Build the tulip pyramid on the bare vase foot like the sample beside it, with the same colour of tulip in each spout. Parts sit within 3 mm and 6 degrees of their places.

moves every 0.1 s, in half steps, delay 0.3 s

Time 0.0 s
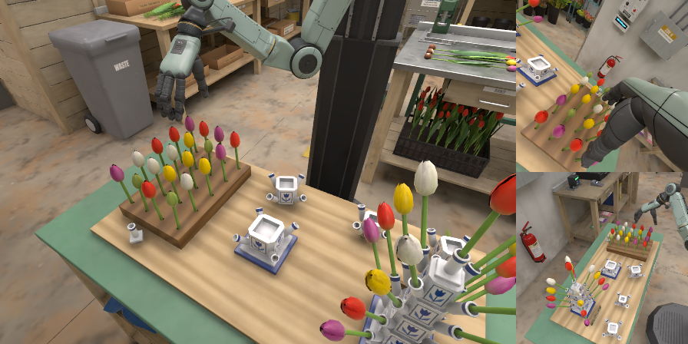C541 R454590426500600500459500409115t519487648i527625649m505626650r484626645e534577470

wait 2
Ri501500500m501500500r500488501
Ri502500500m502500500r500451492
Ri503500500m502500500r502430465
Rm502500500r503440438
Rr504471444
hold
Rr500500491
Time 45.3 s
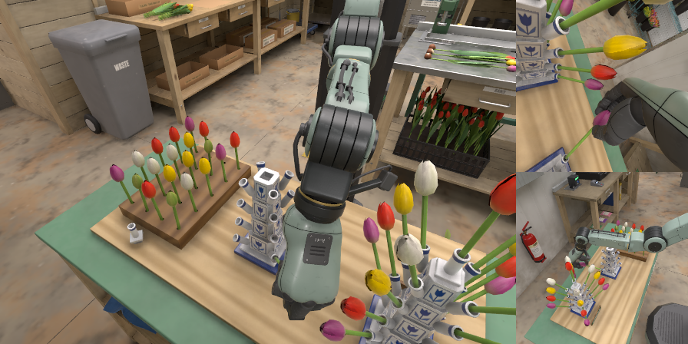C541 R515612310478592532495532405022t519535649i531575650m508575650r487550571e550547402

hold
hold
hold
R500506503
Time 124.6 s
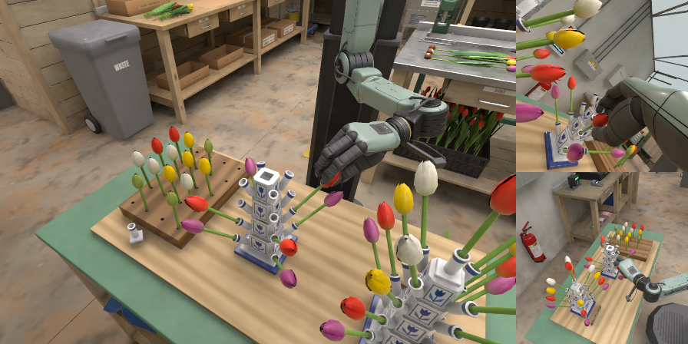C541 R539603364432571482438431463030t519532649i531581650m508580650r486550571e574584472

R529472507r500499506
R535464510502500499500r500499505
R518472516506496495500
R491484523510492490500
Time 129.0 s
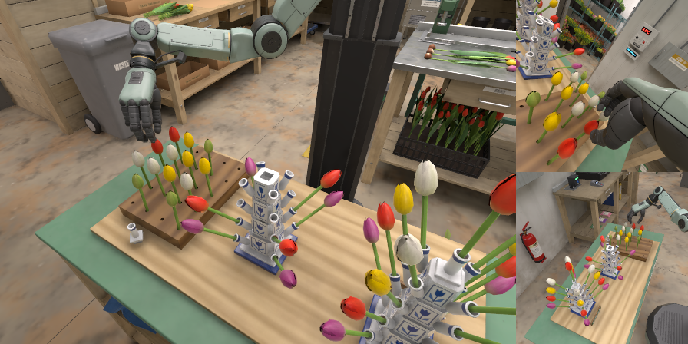C541 R427606414503598481492482402040t520526649i531586650m508585650r486548580e507560468

R502524499t500499500i500501500m500499500r500500501
R502518499t500503500i500498500m500498500r500500499
Rt500503500i500498500m500498500r500500497
R500502500t500499500i500499500m500501500r500500501
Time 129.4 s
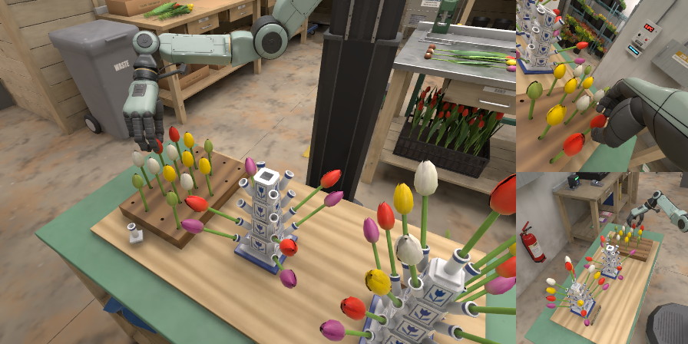C541 R427613413502598482492482402032t520531648i531583650m508582649r486548579e508560467

Rt500501500i500499500m500499500r500500501
Rt500503500i500498500m500497500r500501499
Rt500502500i500497500m500497500r500500501
Rt500504500i500496500m500495500r500500501
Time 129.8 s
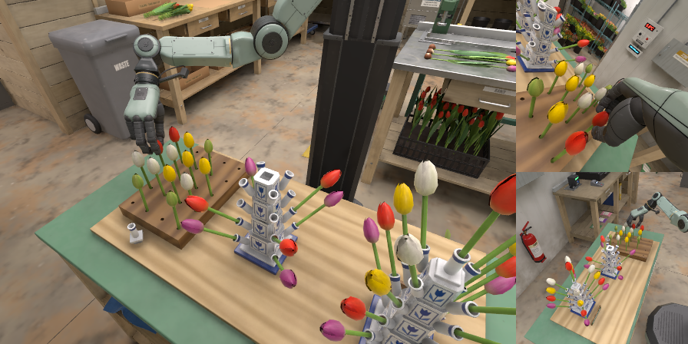C541 R427615413502598482492482402030t520532648i531582650m508581650r487548578e508561467

Rt500503500i500496500m500495500
Rt500499500i500495500
Rt500502499i500499499m500500499
Rt500505498m500500499r500500497
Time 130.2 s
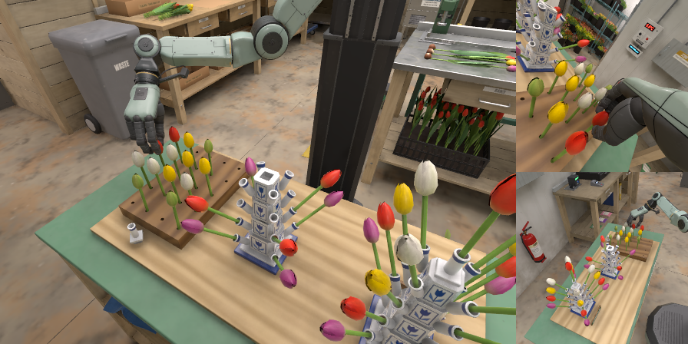C541 R427615413502598482492482402024t520535649i531579650m508577650r487548579e508561467

Rt500506499r500500496
Rt500506499i500498500m500498500
Rt500504500r500500497
Rr500500497
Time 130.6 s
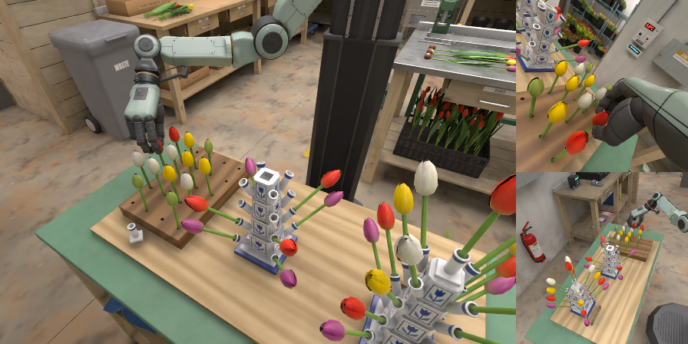C541 R427615413502598482492482402023t520535648i531578649m508576649r487549578e508561467

Rr500500497
R500498500t500505499m500497499r500501497
R500490500
R499480498
R499464498
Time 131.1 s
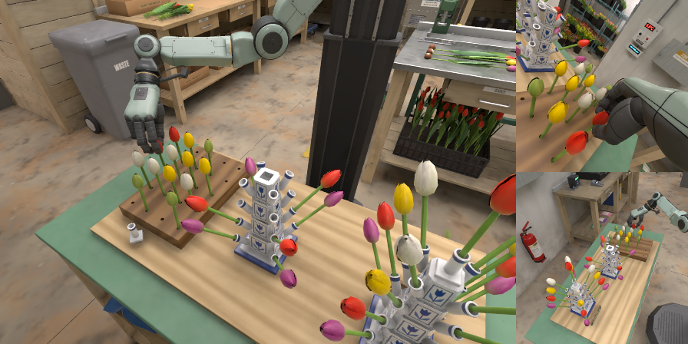C541 R427615413502598482492482402022t520536649i531577650m508576650r487549573e508561467

R499448498
R500432500496502501500
R502420499491502505500
R512414498487502513500
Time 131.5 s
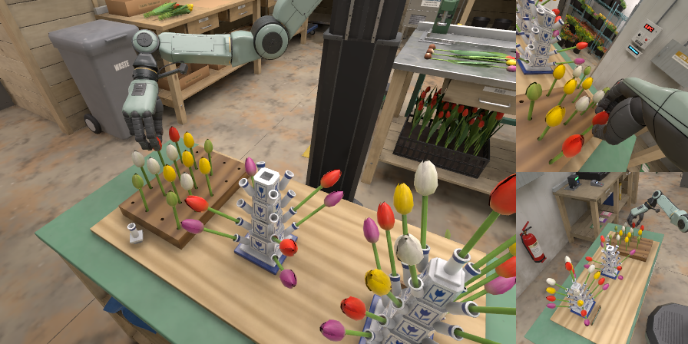C541 R427611413502598482492482402021t520536649i531577650m509575650r486550571e508561467

R522412498482504520500
R536414494477504519500
R549418491473504517500
R563430485470504511500
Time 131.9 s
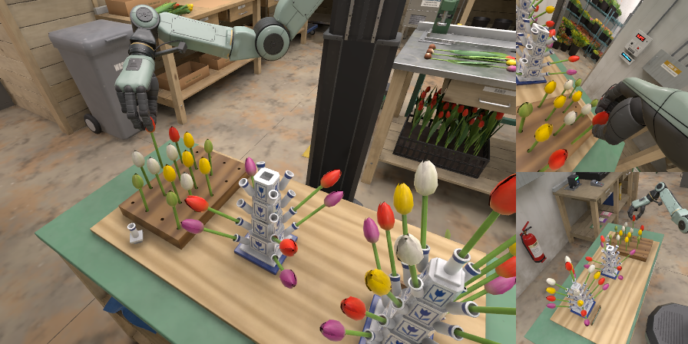C541 R427594412497597476492476403021t520536649i531577650m509575650r486550571e510563468

R573446482470504504500
R584466480469502494500
R592484479470502486500
R594504479472500482500
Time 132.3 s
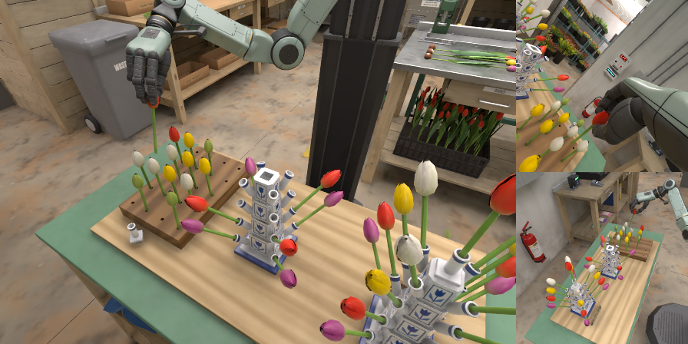C541 R437575410483590459493457410021t520536649i531577650m509575650r486550571e522571471

R594522482474498478500
R593536483477498475500
R589544486481498474500
R585552487484498477500
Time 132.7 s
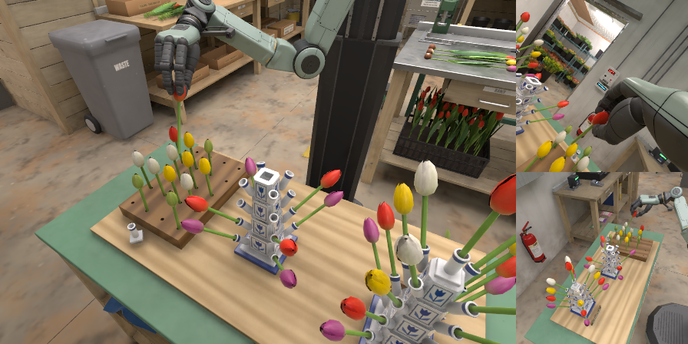C541 R457570405488580441487440421021t520536649i531577650m509575650r487550571e540579474

R580558491486498480500
R569558495489500483500
R554554497491500486500
R536540496494500492500
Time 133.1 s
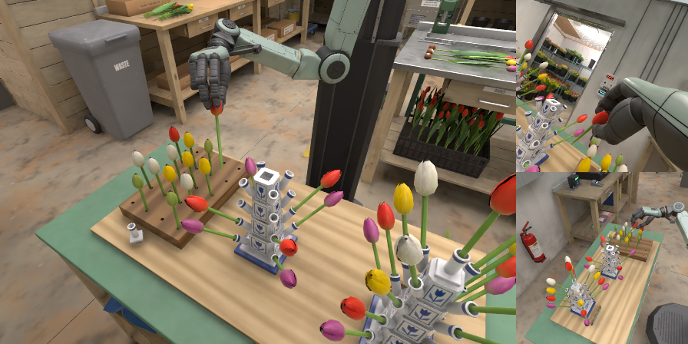C541 R477579401503571430476432430021t520536649i531577650m509575650r486550571e560584476

R519524498495500494500
R507512499497500497500
hold
hold
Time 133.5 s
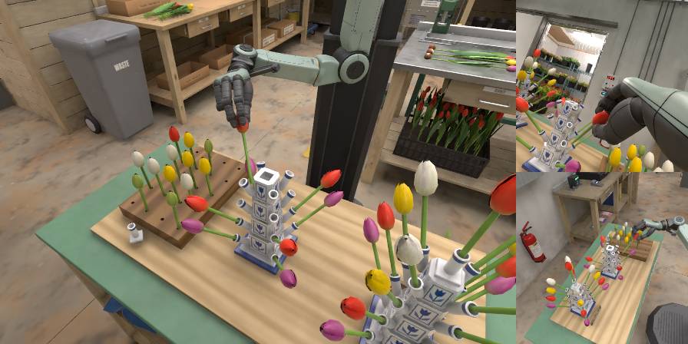C541 R490590400509565425469430435021t520536649i531577650m509575650r486550571e573585478

hold
hold
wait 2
R506502495498500501500
R511504491498502501500
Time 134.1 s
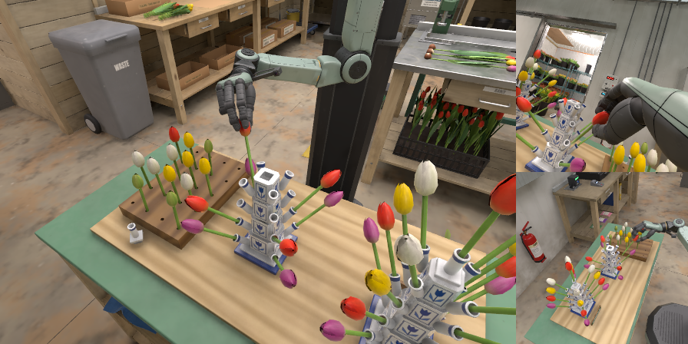C541 R491592400510564424468430436021t520536649i531577650m509575650r486550571e574585478

R515506490498502501500
R515506487498502501500
R511508488498502501500
R505510488
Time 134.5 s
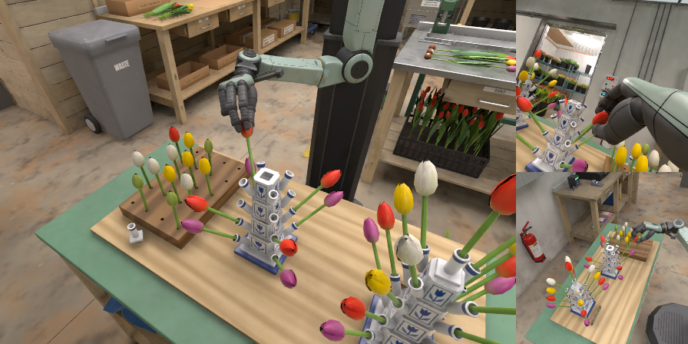C541 R492592399509564424468429437021t520536649i531577650m509575650r486550571e576585478

R504512489
R502514490
R502512490
R501510492
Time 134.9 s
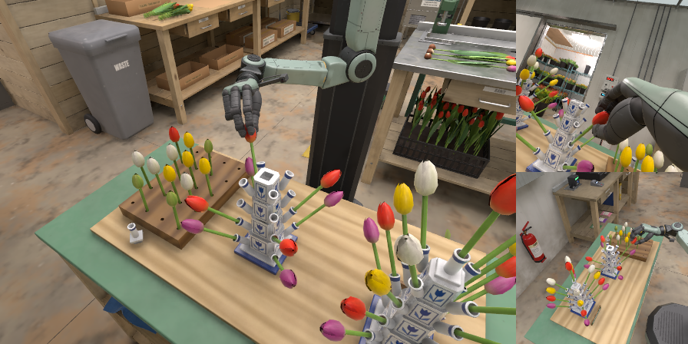C541 R494594396508563423468428438021t520536649i531577650m509575650r486550571e578584479

hold
hold
R500500500
hold
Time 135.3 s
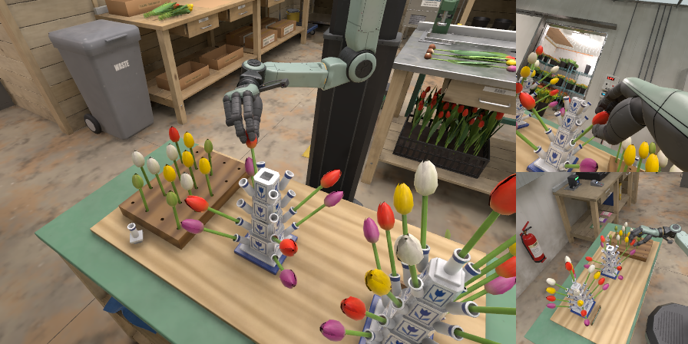C541 R495597394508563423468428438021t520536649i531577650m509575650r486550571e578584479

R502500499
R502506496
R502514493497500500500
R502518490t501505499i499498500r500501500
R503520487497500500500
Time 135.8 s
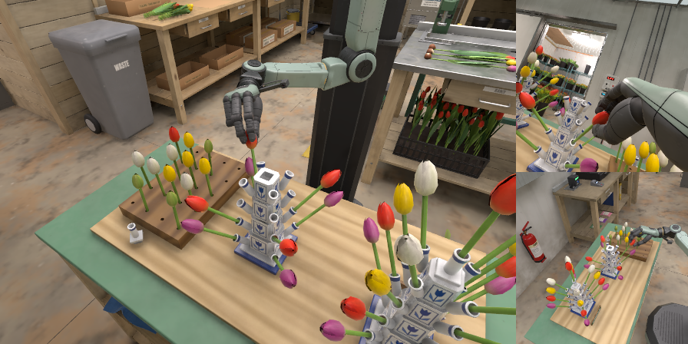C541 R495597394508563423468428438021t520536649i531577650m509575650r486550571e578584479

R504520489497500500500
R502516490497500500500
R501512494
R501508494499500498500t500503499
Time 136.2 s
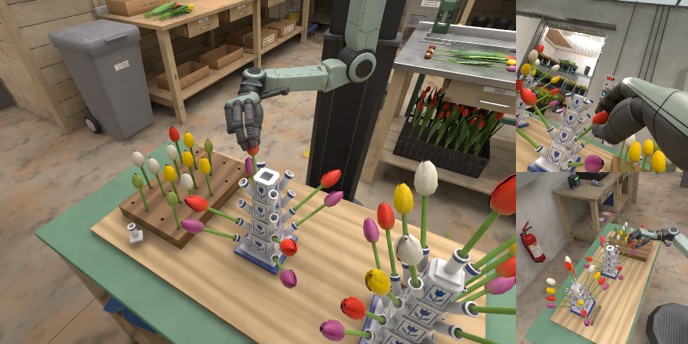C541 R495601391508562422468427439020t520537649i530577650m509575650r486550571e578584479

Rt500501500i500499500m500499500
Rt500499500i500501500m500501500
Rt500499500
Rt500499500i500501500m500501500
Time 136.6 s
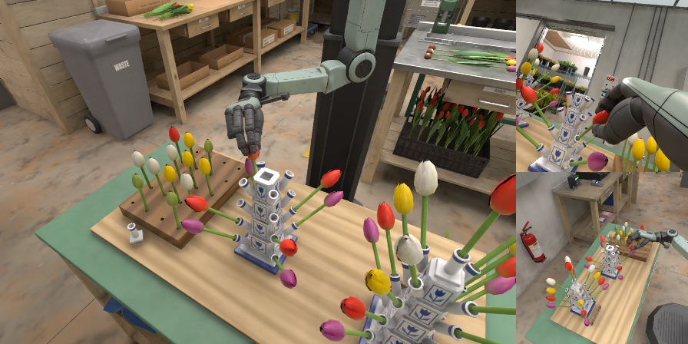C541 R496603390509560421467426441020t521537648i530577650m508575650r486550571e578585479

Rt500498500i500502500m500502500
Rt500496500i500503500m500503500
Rt500495500i500505500m500506500r500499502
Rr500498505
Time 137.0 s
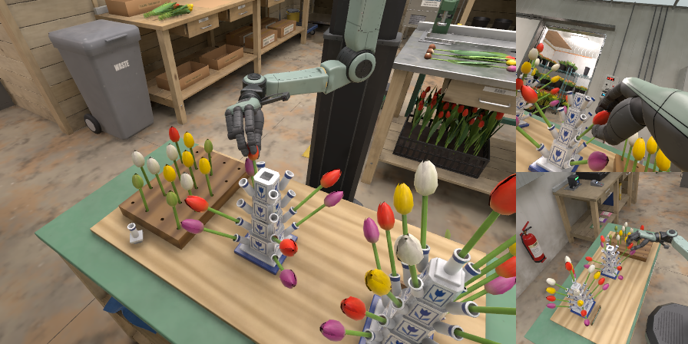C541 R496603390509561421467427440023t520535649i530578650m509576650r486550571e578585479

Ri500502500r500499506
Rt499499500r500499505
Rr500500503
Rr500500502
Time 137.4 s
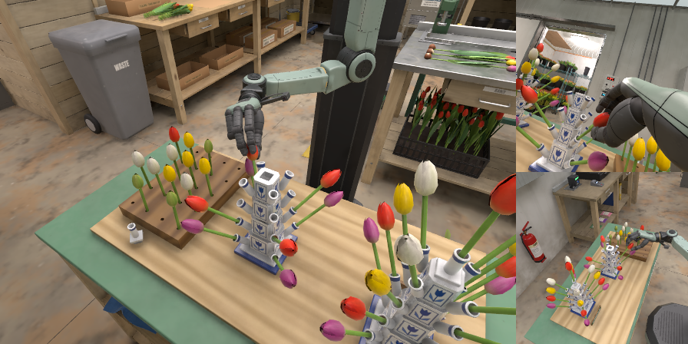C541 R496603390509560421467427440033t520531649i530583650m509582650r487549575e578585479

hold
Rr500500501
R500498503t500498500i500501500m500502500
R499494508t500496500i500504500m500504500
R497486515t500496500
R496476529
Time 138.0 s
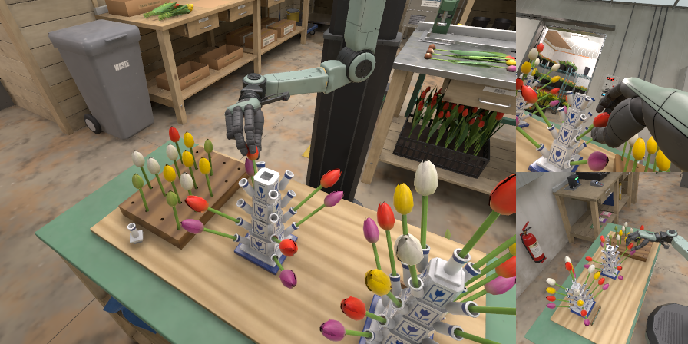C541 R496603390509560421467427440034t519530649i530583650m509583650r487549579e578585479

R495468538503500500500
R493472529511502501500
R490482516523504502500
R477494503531506503500
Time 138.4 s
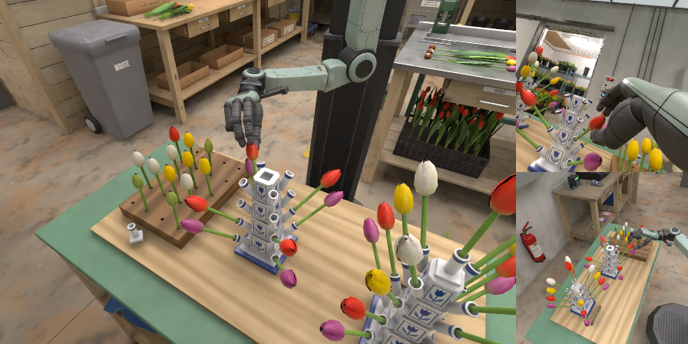C541 R495599395508561421467427440042t519526649i530587650m509586650r487549580e578584479

R462500492534506503500
R440504484534506503500
R422508481535506502500
R415510479534508503500
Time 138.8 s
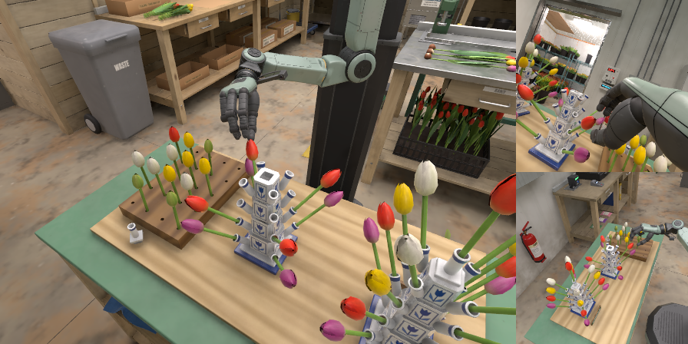C541 R491597398505574433466438429042t519526649i530587650m509587650r487549580e578585479

R418510476534508503500
R437510477534506503500
R455508480532506505500
R476508486528506506500
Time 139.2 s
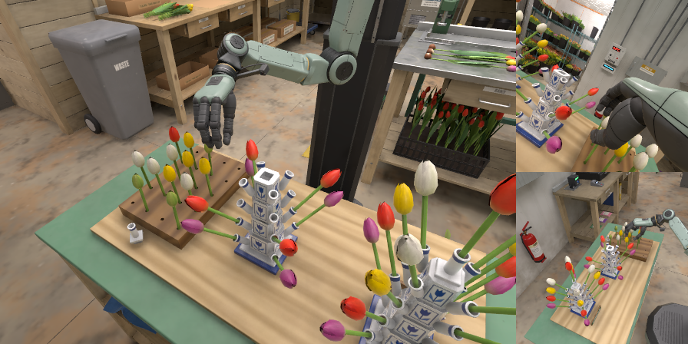C541 R474600395500589454463458417042t519526649i530587650m509587650r487549580e562584474

R490506490522506505500
R498506494515504503500
R499504496510502502500
hold
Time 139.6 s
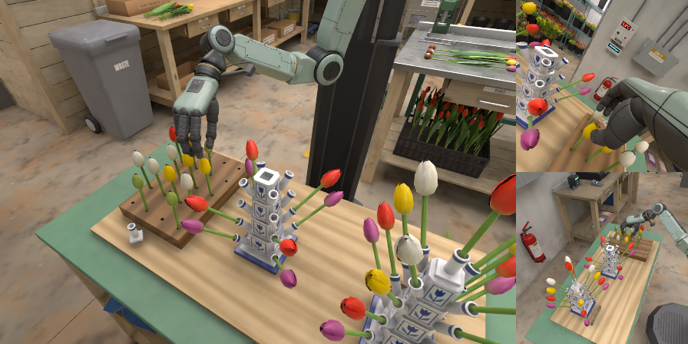C541 R465602392497597476461477411042t519526649i530587650m509587650r487549580e549581468

hold
R500500500500500500500
hold
hold
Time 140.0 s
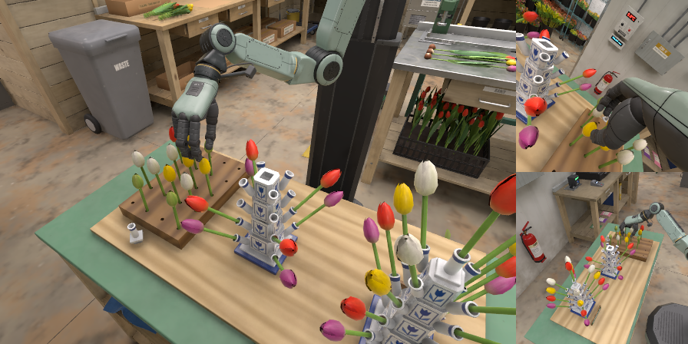C541 R465603391495598482460482410042t519526649i530587650m509587650r487549580e548581466

R500510500
R500520500502500499500t500503500i500497500m500498500
R499530498t500505500i500495500m500495500
R497536497i500497499m500498499r500500499
R500538497t500501500i500498500m500499500r500499500
R502532499t501500500i500499500m499500500
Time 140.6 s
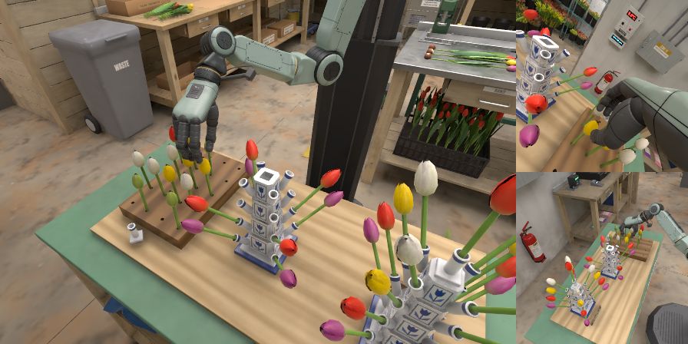C541 R465605391496598483459483410041t519526649i530586650m509586650r487549580e548581466

R502524499t500504499i500497500m500497500r500500499
R502518499t500501500i500499500m500499500r500501500
Rt500501500i500499500
R500502500t500499500i500501500m500500501r500500501
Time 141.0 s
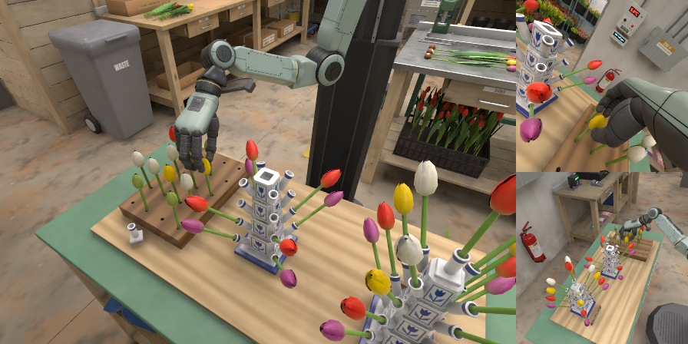C541 R464613391496598483459483410034t519530649i530583650m508584650r487548579e550581467

Rt500499500
Rt500502500i500496500m500497500
Rt500504501i500495500m500494500
Ri500495500
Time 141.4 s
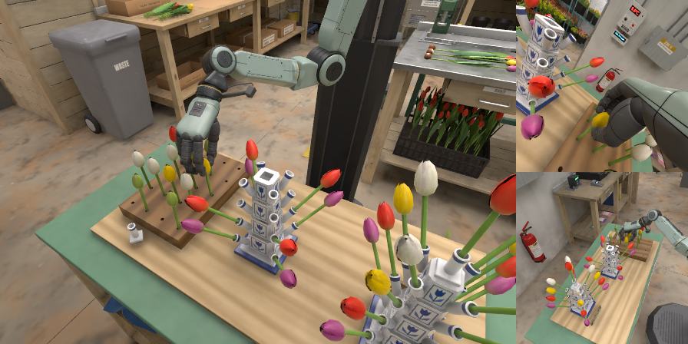C541 R464615391496598483459483410031t520531648i530581650m508582650r487549579e550581467

Rt500504500i500495500m500495500
Rt500500499i500495500m500500499
Ri500495500
Rt500505499i500499499m500497499
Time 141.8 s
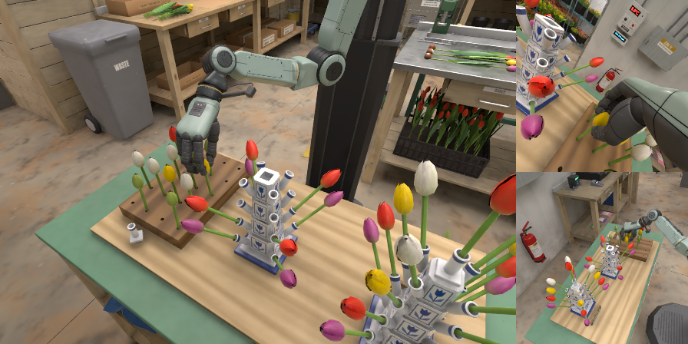C541 R464615391496598483459483410025t520534649i530577650m508578650r487548580e550581467

Rt500508499m500496499r500500497
Rr500500496
Rt500505499i500499500
Rr500500497
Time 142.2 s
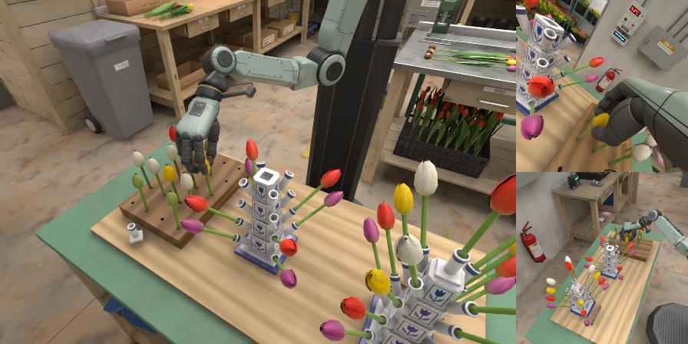C541 R464615391496598483459483410023t519533649i531573650m508577649r487548580e550581467

Rr500501497
hold
R500494500
R500484500
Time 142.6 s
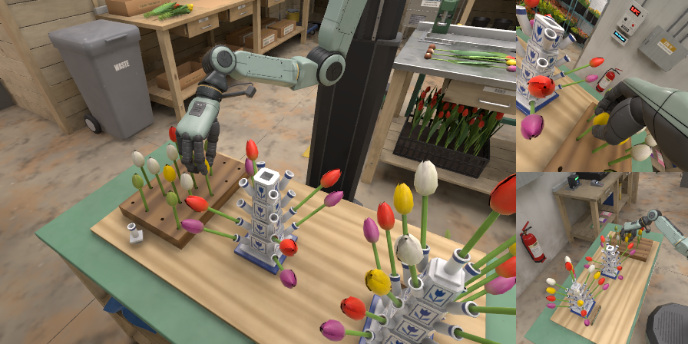C541 R464615391496598483459483410021t520535649i531574650m509576650r487549575e550582467

R499472498
R497458500i499498499r500500499
R499452498
R497456497502502499500t500505499
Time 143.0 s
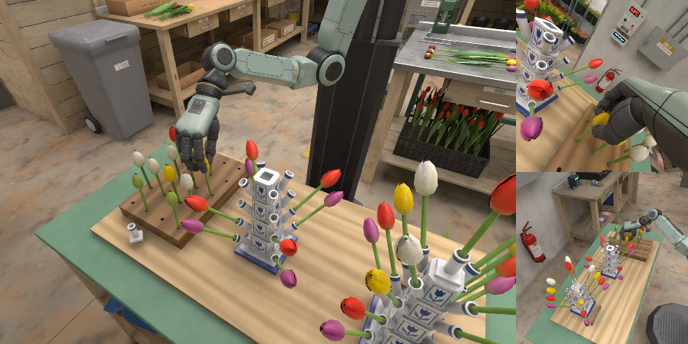C541 R464613391495598483459482410021t520535649i531574650m509576650r487550573e550581467

R505464488503502500500t501505499
R515470474505502503500
R528472456509504505500
R539464437511504507500m499497499r500501499
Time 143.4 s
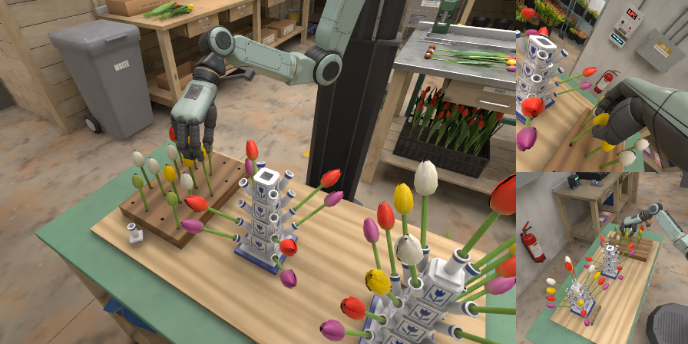C541 R464603390495599484458483411020t520535649i530574649m509576649r487549572e547581465

R546458423510506510500t500505499
R548456419512506511500
R549456418512508511500
R548454417511508514500
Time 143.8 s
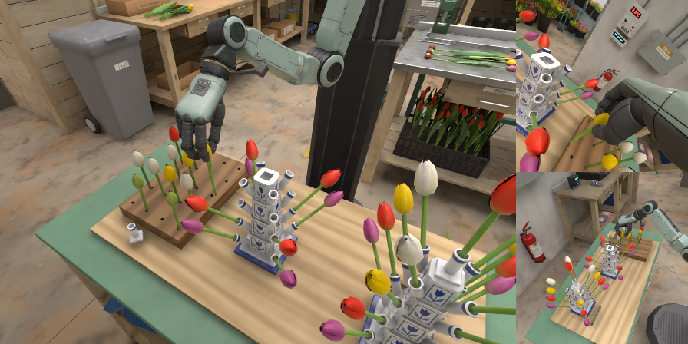C541 R471596379490599491457487411020t520536649i530574649m508576649r486550572e548580461

R547454415511508514500
R544454415511512517500
R543454413512514518500
R541454412514516520500
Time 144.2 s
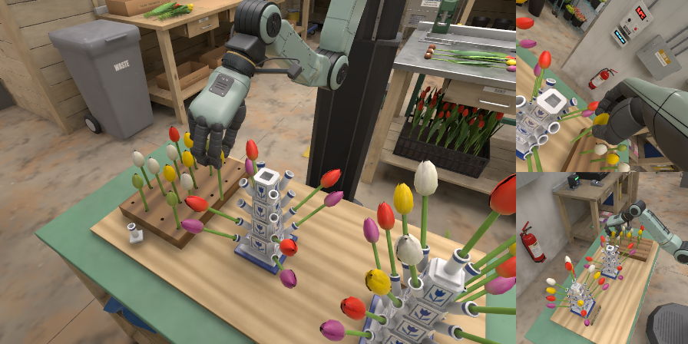C541 R481586361480598501452491413020t520536649i530574649m508575649r487550571e548577449

R541458412515518519500
R547466412517518514500
R555476416519516508500
R563488419519512498500
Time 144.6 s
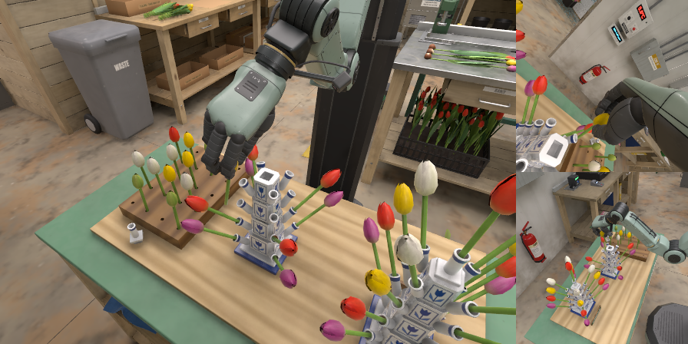C541 R490576343468594514443492418020t520536649i530574649m508575649r487550571e550571431

R565498428516510492500
R558502442514506489500
R544504459511504491500
R525504477506502495500
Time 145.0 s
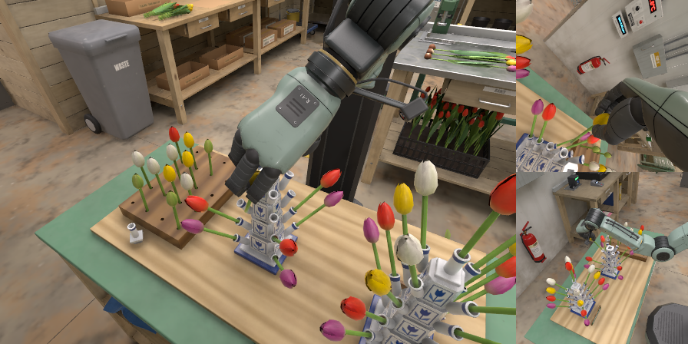C541 R503572325468590531434502425020t520536649i530574649m508575649r487550571e555557410

R511504491503502497500
R503502497
hold
hold
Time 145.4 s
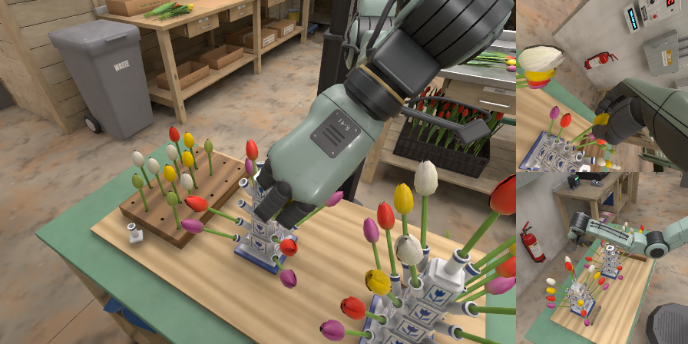C541 R511573318474588539432512428020t520536649i530574649m508575649r487550571e558546399

R500500500502500499500
Rt499505499
hold
hold
R505506503503498503500
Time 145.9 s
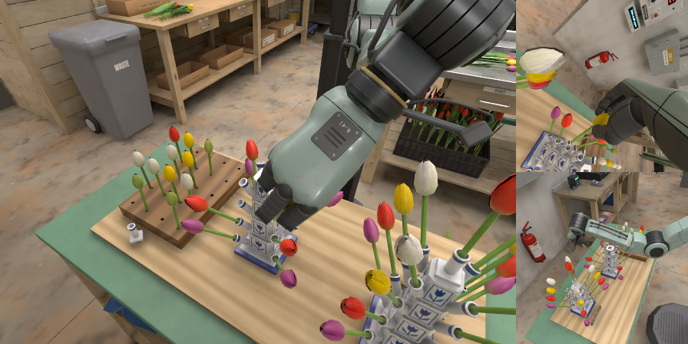C541 R512573317474588540432513428020t520536649i530574649m508575649r487550571e558545399

R511512507504496505500
R510514510504498505500
R506514511504498505500
R503516510
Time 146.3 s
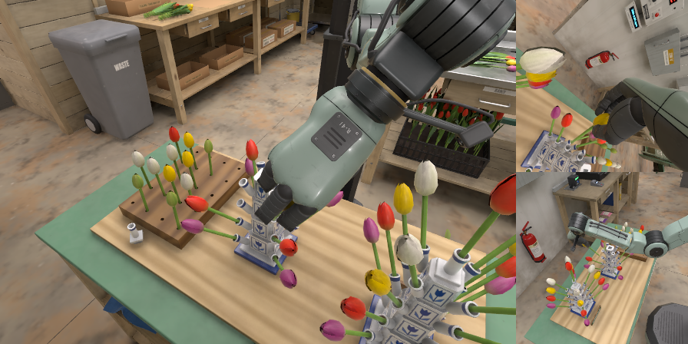C541 R512573318474588540432513428020t519536649i530574649m508575649r487550571e559546399

R499518511
R496514511
R496512508
R498508504
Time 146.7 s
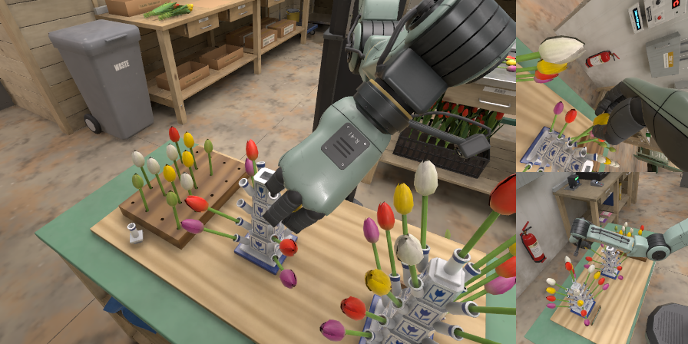C541 R513577320470586542433513427020t519536649i530574649m508575649r487550571e561549401

hold
hold
R500506503503500500500
R499514506
